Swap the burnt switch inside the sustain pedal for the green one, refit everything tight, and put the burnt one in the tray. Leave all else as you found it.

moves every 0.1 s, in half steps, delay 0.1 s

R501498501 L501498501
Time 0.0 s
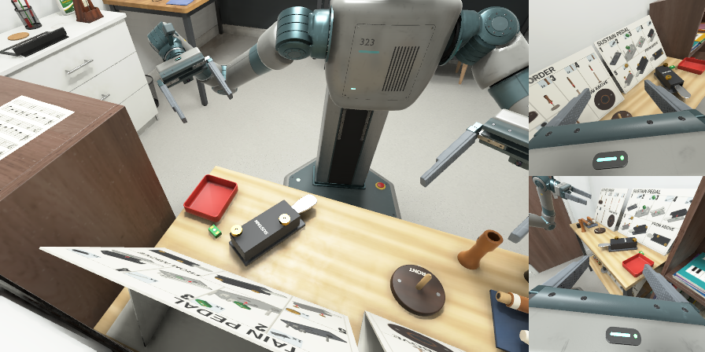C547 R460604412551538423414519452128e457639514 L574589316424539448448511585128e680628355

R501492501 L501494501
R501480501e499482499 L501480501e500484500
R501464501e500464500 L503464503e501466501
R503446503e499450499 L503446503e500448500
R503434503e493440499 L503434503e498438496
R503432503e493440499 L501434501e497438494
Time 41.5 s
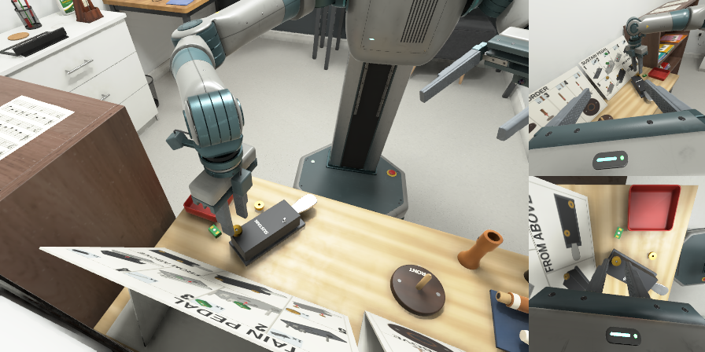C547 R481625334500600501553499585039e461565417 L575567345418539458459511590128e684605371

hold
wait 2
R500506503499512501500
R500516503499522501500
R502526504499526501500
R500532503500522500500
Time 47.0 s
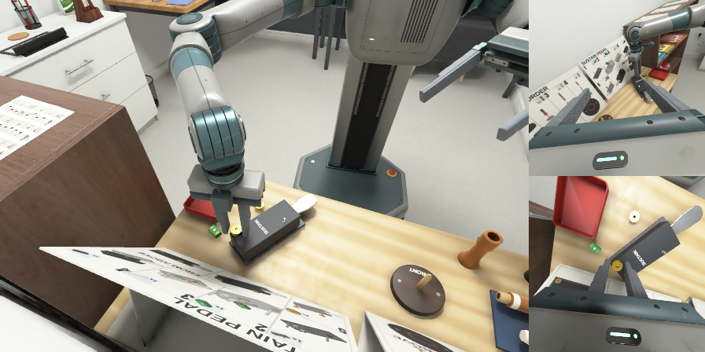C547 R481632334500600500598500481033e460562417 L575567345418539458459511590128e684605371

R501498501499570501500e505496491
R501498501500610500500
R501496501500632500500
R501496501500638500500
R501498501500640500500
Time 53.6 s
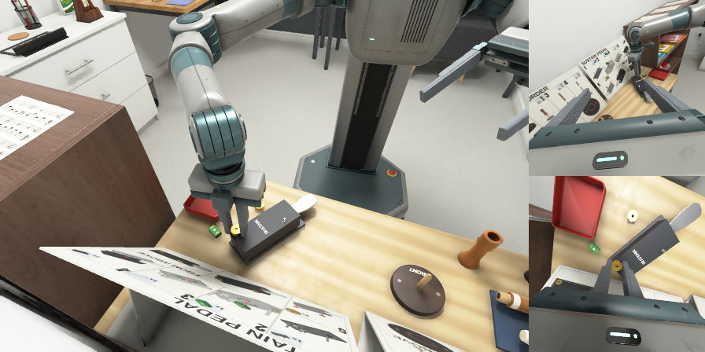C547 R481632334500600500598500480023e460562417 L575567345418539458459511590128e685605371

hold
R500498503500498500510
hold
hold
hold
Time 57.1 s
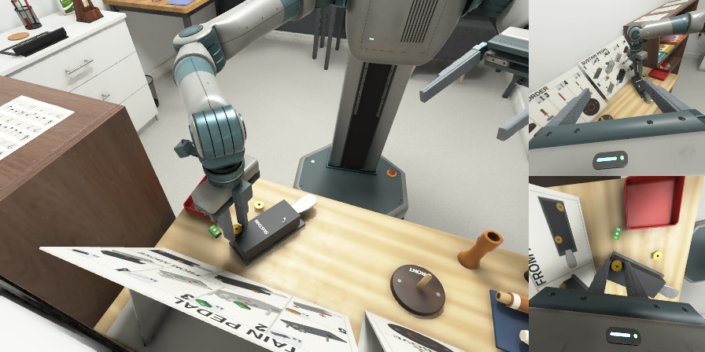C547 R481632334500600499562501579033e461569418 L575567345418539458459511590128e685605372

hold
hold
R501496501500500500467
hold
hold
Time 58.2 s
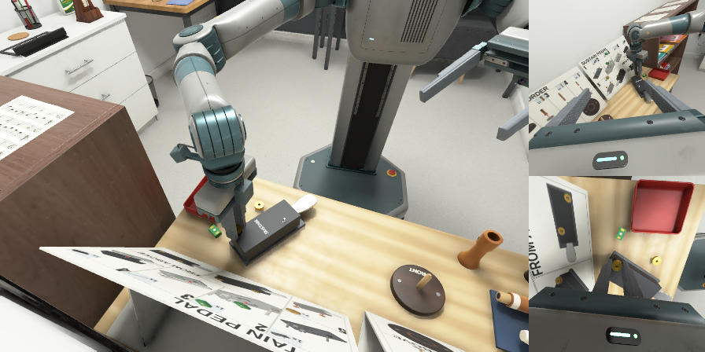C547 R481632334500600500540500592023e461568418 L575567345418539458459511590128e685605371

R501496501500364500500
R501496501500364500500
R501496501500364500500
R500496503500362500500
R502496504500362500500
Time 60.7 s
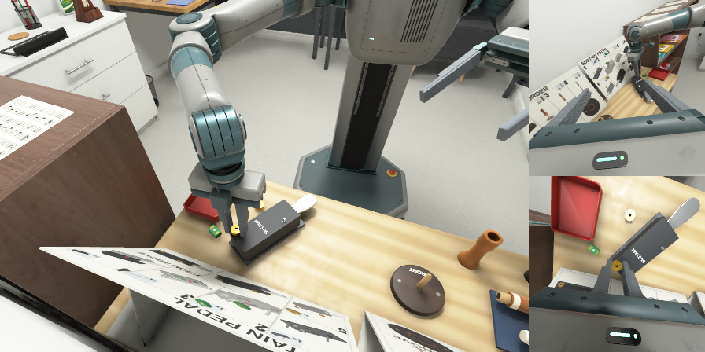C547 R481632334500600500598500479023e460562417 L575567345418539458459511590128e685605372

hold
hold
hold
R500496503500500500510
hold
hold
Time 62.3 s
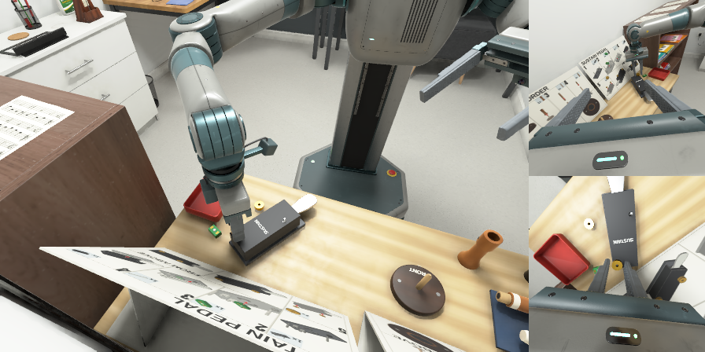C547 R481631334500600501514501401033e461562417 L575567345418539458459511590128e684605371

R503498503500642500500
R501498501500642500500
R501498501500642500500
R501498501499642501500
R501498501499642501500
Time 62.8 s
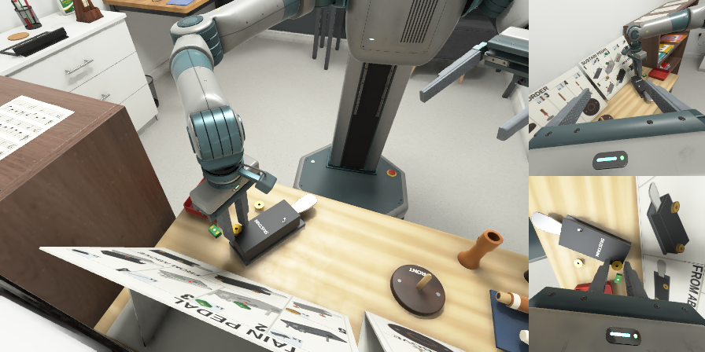C547 R481632334501600501429501430033e461564417 L575567345418539458459511590128e684605371

R500498503500642500500
R500498503500642500500
R500498503500644500500
R501498501500642500500
R501498501500642500500
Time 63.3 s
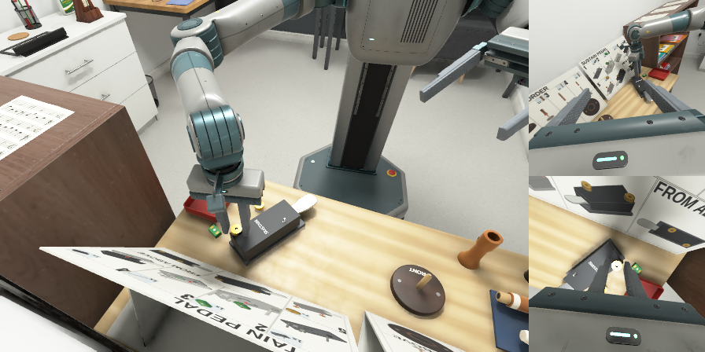C547 R481632334501600500407501536033e460566418 L575567345418539458459511590128e684605371

R501498501500642500500
R501496501500642500500
R501496501501642501500e507504495
R500498503501642501500
R500498503501642501500
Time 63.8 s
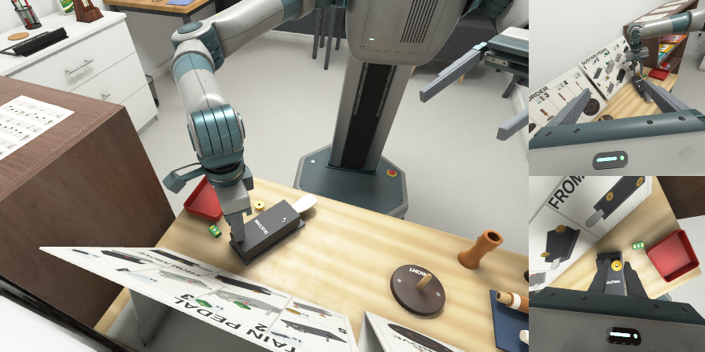C547 R481631334501600499474501597033e460567418 L575567345418539458459511590128e684605371

R501498501500630500500
R501498501500606500500
R501498501500576500500
R501498501500548500500
R501498501500526500500
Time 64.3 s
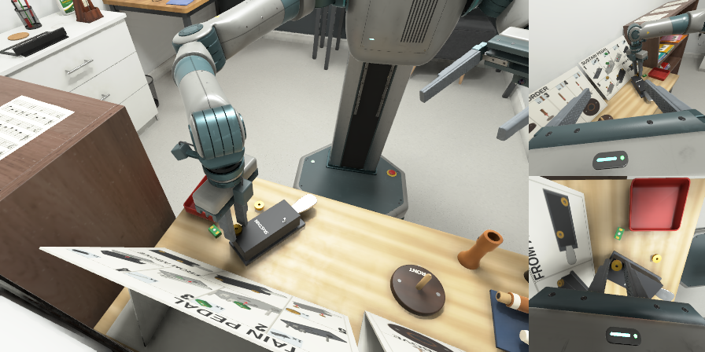C547 R481632334500600500560500580033e461568418 L575567345418539458459511590128e685605371

hold
hold
hold
R500496503500500500467
hold
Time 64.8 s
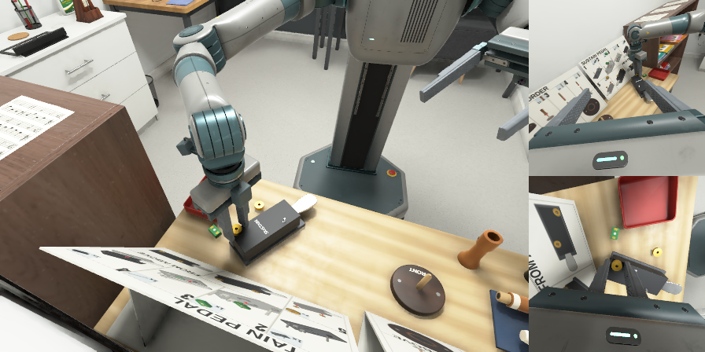C547 R481632334500600500566500575033e461569417 L575567345418539458459511590128e685605371

hold
hold
R501496501499476501500
R501496501499436501500
R501496501500398500500
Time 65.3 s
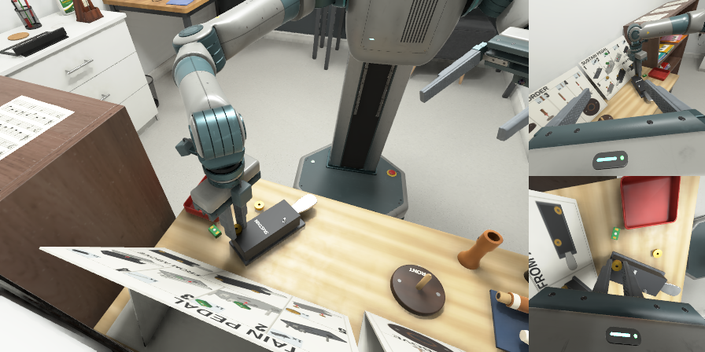C547 R481632334500600500560500580023e461569418 L575567345418539458459511590128e685605371

R501496501500378500500
R501496501500372500500
R501496501500370500500
R501496501500368500500
R501496501499368499500
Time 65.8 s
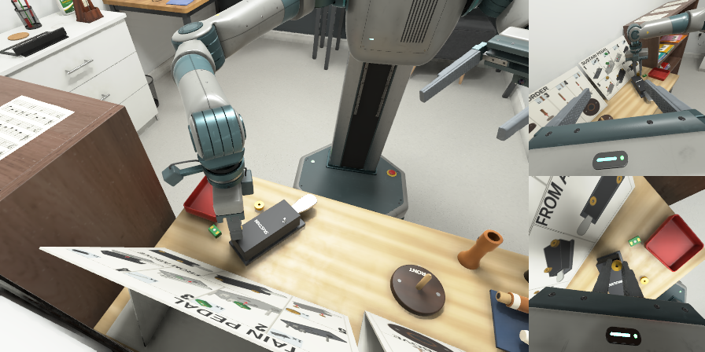C547 R481632334500600500467500594023e461567417 L575567345418539458459511590128e684605371

R501496501499368499500
R501496501499368499500
R501496501500368500500
R501496501500368500500
R501496501499368499500
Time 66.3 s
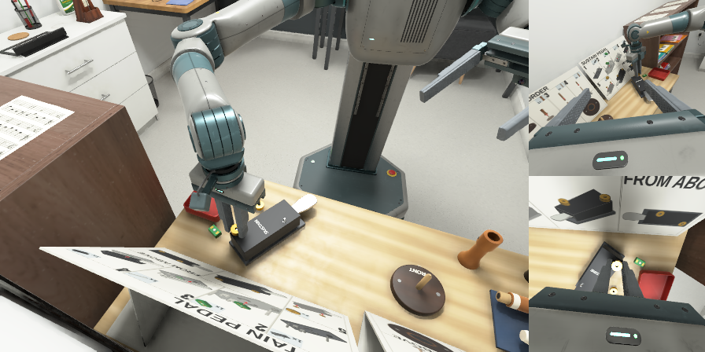C547 R481632334500600500404500527023e461565417 L575567345418539458459511590128e685605371

R500496503499368499500
R500496503500368500500
R500496503500368500500
R500496503500370500500
R500496503500370500500
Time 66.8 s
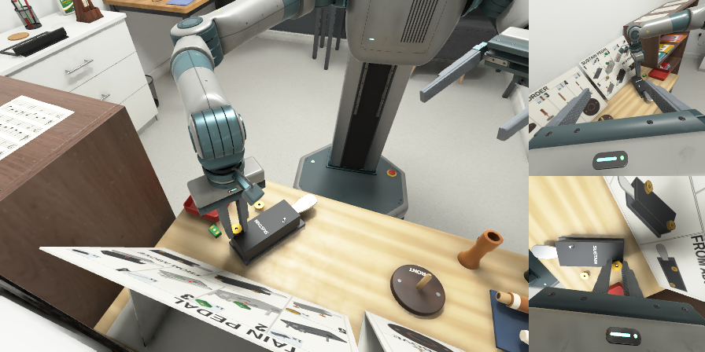C547 R481632334500600500423500436023e461564417 L575567345418539458459511590128e685605371

R500496503500368500500
R500496503500368500500
R501498501501368499500
R501498501500368500500
R500498503500392500500
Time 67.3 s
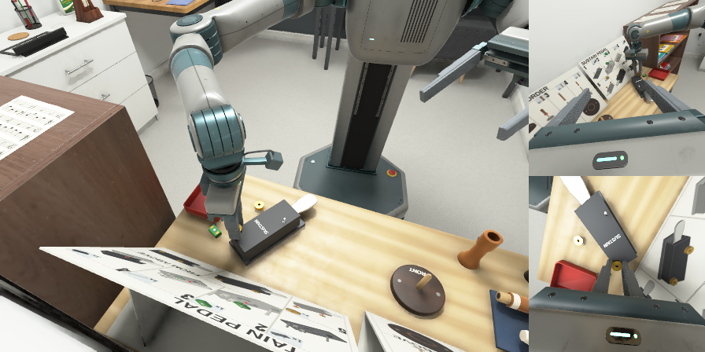C547 R481631334500600500499500400023e460563417 L575567345418539458459511590128e685605371

R500496503500432500500
R500492503
R500486503
R501480501
R501476501
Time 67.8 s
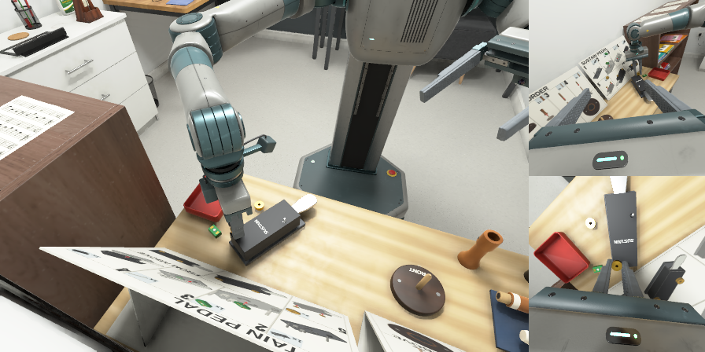C547 R481630334500600501538501407023e460562417 L575567345418539458459511590128e685605371

R501478501
hold
hold
hold
hold
hold
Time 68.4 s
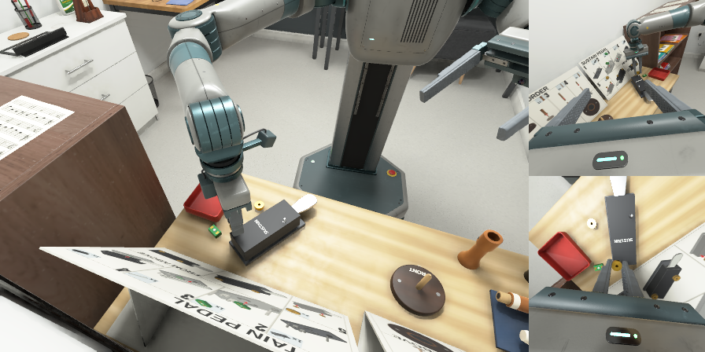C547 R481627334500600501537501407023e460561417 L575567345418539458459511590128e684605371

hold
R503496503
hold
R501496501
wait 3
R500488511499518501500
R498482526499540501500
R491486557499570501500e464496543
R485502584500594500500e449502564
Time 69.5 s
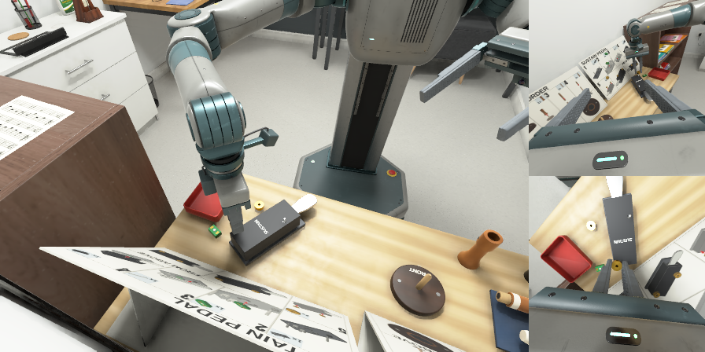C547 R481626336499600500529500404023e459560418 L575567345418539458459511590128e684605371

R485540584500600500500
R490578567500594497500
R495592538501574499500
R498584517501552499500
R502562504500528500500
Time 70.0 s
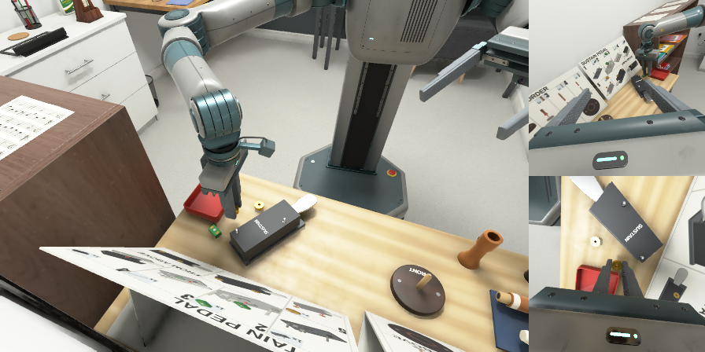C547 R478638350500600500461500408023e451567430 L575567345418539458459511590128e685605372

R503544503
R503524503499504501500
hold
R501502501
hold
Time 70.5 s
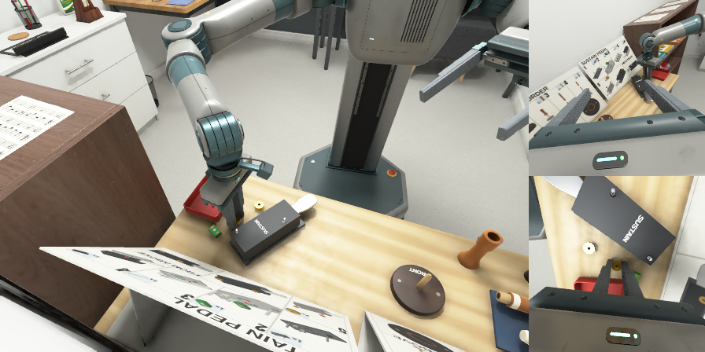C547 R478645350500600500453500411023e451570430 L575567345418539458459511590128e685605372

hold
hold
R501500501500500500512
hold
R500496503 L500500503500500500460
R500480503497502500500 L489508503501500499460
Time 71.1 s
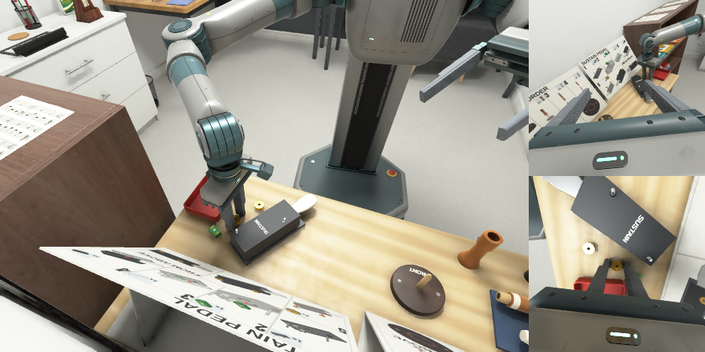C547 R478646350500600501453500411035e451570430 L575567345418539458459511590128e685605372

R500460506496506499500 L475520504504498496464
R499436513483522495500 L451538503507496493500
R500420524471542490500 L429556503509494490500
R497420538460556485500 L411570505512494487500
R498428550455564478500 L401578507514492485500
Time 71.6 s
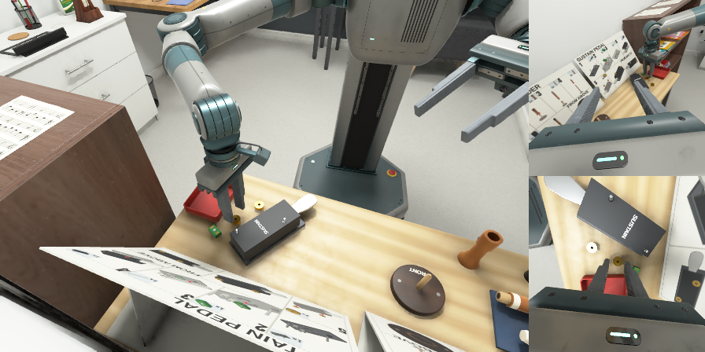C547 R478635352502599489440493420035e444566442 L566574345421544458457508590080e673607370

R497442560455566472500 L398582507515492484500
R496452564455566466500 L397584506515490484500
R497458565457562464500 L398584504514490485500
R497462565459556462500 L398584504514490485500
R499468554466544466500 L401582504514490485500
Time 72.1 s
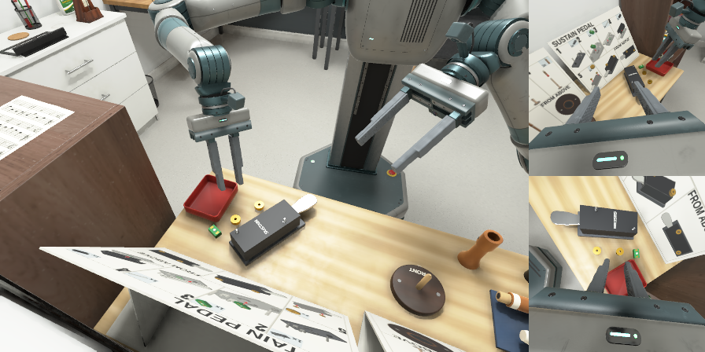C547 R476624364509589455409490460035e433565475 L544592345429557459452504588080e651611371

R500476541475532474500 L400582506512490484500
R502484524485518484500 L400582503512490484500
L400582503512488484500
L400582503512488484500
L400582503511488485500
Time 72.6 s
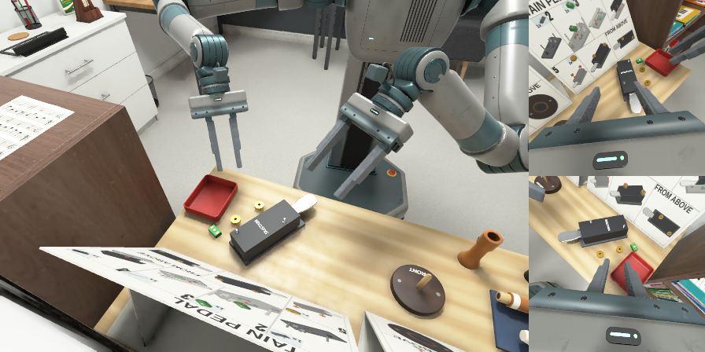C547 R476621371512580441402499479035e431563488 L522610346440569461446501584080e630612374

L405580500511490488500e413488523
L415576495508492491500e430476511
L436564490505494494500e456468498
L458548486e478468488
L480528487e494476489
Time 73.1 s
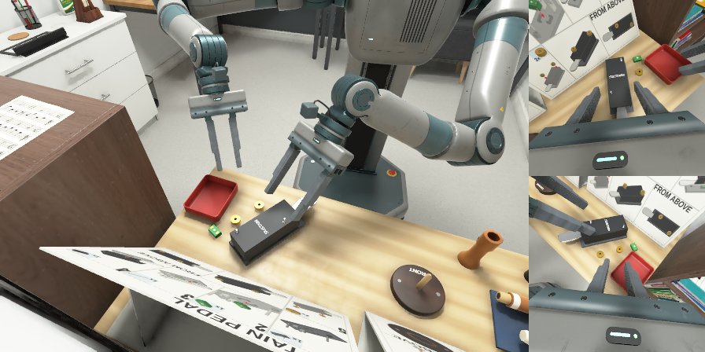C547 R475621371513580441402500479035e431563488 L503626344448577462441500581080e616607376

hold
hold
hold
hold
R501498501
hold
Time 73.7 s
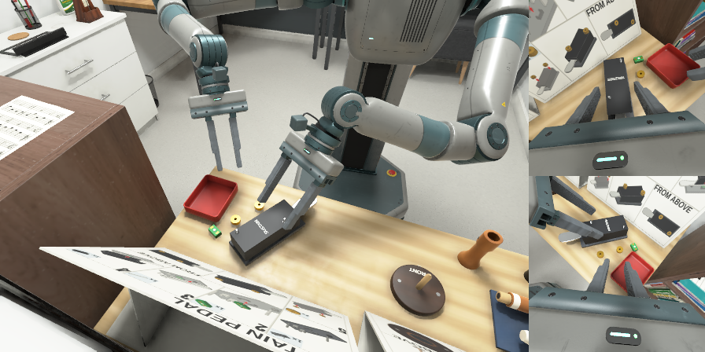C547 R476621371513580441402500479035e431563488 L501629343448576462441500581080e616606375

L503496503
hold
L503496503
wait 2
L495512493
L485526486
L477540481
L472544480
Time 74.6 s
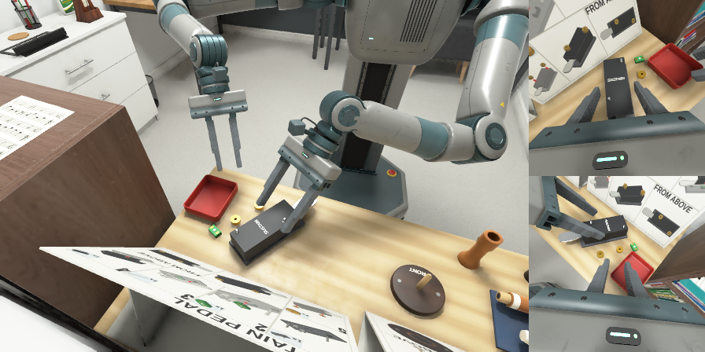C547 R476621371513580441402500479035e431563488 L499633341448577462441500580080e615606376

L475538483
L482526487e486492501
L491514492e493490496
hold
hold
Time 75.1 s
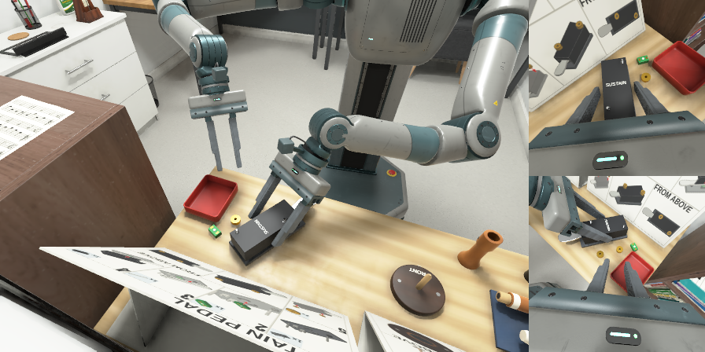C547 R476621371513580441402500479035e431563488 L495639338448577462441500580080e613605377

hold
hold
L501496501500500500460
L503496500500500500460
L501496501500500500460
L503498503500500500490
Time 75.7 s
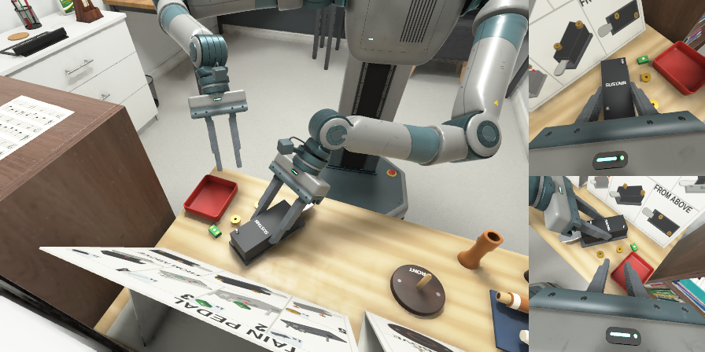C547 R476621371513580441402500479035e431563488 L495639338448577462441500580059e612605376

L503498503500500500490
L503498503500500500490
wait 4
L501484501
L501468501
L501448501
L503434500
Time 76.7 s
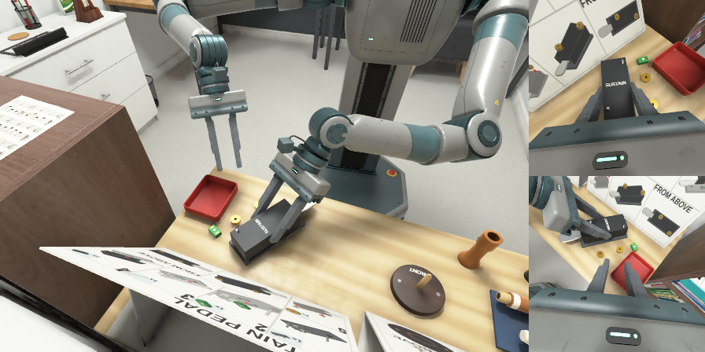C547 R476621371513580441402500479035e431563488 L495636338448577462441500580059e612603376

L514418494
L531410485
L564430466
L594462445
L609498437
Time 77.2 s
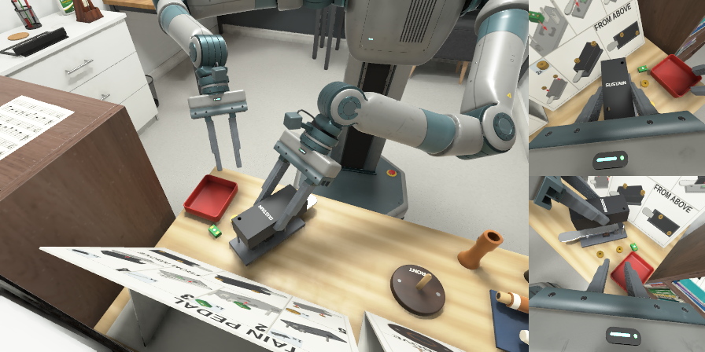C547 R475621371513580441402500478035e431563488 L502621335448577462441500580059e618597369

L609522437
L580558454
L547586475
L519594491
L508580497497500500500
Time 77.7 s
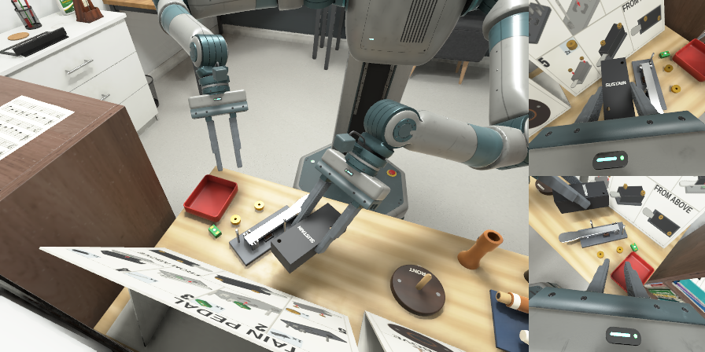C547 R476621371513580441402500479035e431563488 L519631325448577462441500581059e634604368

L504556501
L503538503
L503522503
hold
hold
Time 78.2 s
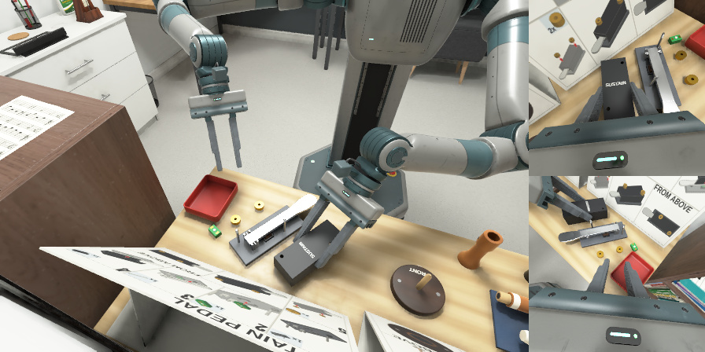C547 R476621371513580441402500479035e431563488 L519642325448576461441501581059e635609371

hold
L501498501500500500521
hold
L501498501
hold
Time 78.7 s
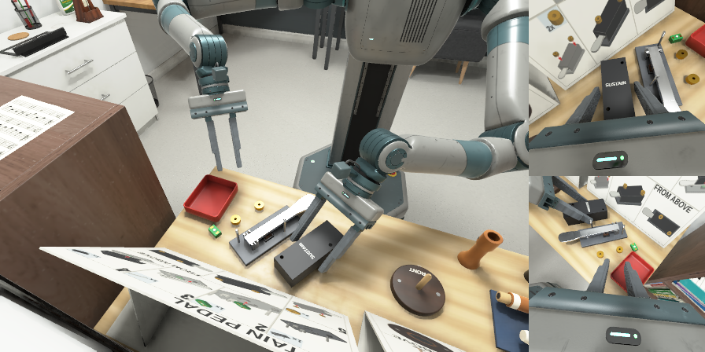C547 R476621371513580441402500479035e431563488 L519642325448577462441501581080e635609371

L503496503
L509486505
L517472511
L528448520
L534432534
L524428557
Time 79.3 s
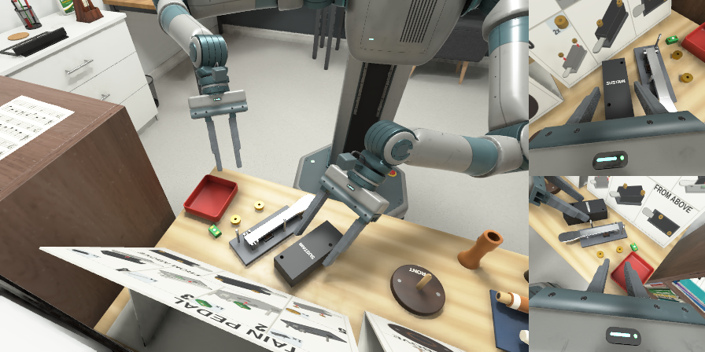C547 R476621371513580441402500478035e431563488 L522637327448576461441501581080e637608370

L508434580
L487450600501500499500
L472466607503500497462
L459488598
L455506578
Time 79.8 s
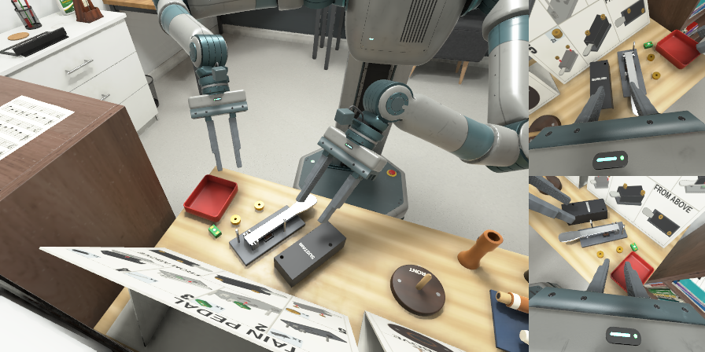C547 R475621371513580441402500479035e431563488 L521626344449577462441501581045e635606369

L461520545
L472524518
L486518501
hold
hold
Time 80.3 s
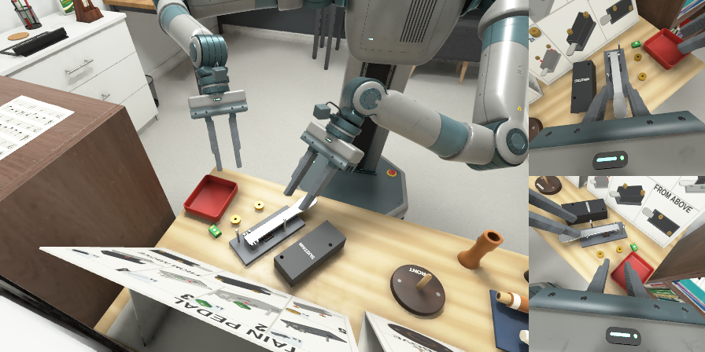C547 R476621371513580441402500479035e431563488 L514630351449577462441500580042e627608373

hold
L494508497
L486520492501500499500
L478530488
L478534485
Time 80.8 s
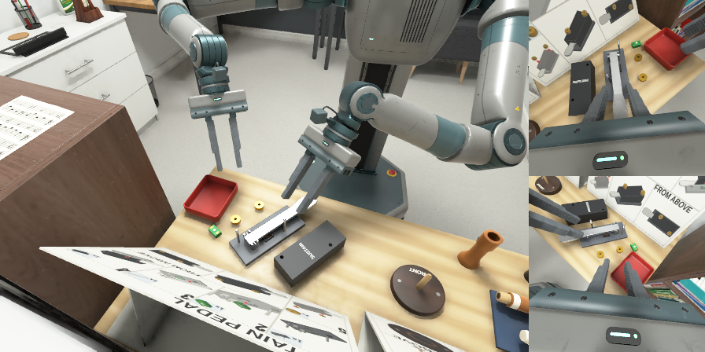C547 R476621371513580441402500479035e431563488 L511633350450578463441500581042e625609373

L481528488
L487522491
hold
hold
L500500500
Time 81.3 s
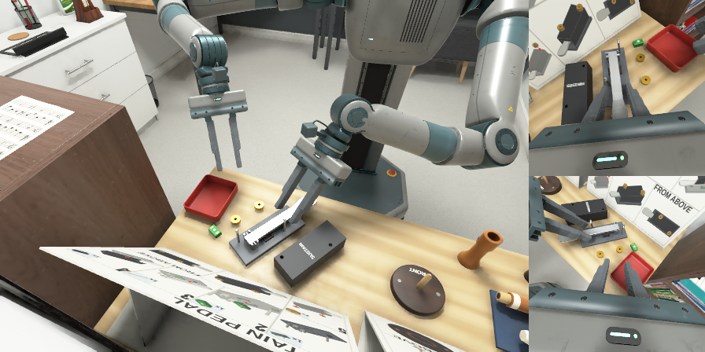C547 R476621371513580441402500479035e431563488 L508637348450578463441500581042e623609375

hold
L501498501501500501460
L501498501501500501460
L503498500500500500470
hold
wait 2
